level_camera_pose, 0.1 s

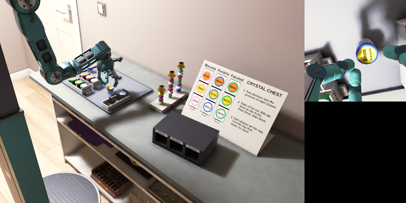R -228 807 1336, 0 100 0, 4 0 -100, 33, tips 0 -10 152, 47 27 152, -9 5 153. Base. Camera 1728, 2 57 82, 100 -3 0
R443702584500600500504500400033t500500500i500500500m500500500 B500500500

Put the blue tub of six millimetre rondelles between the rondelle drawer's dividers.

R443703584500600500504500400033
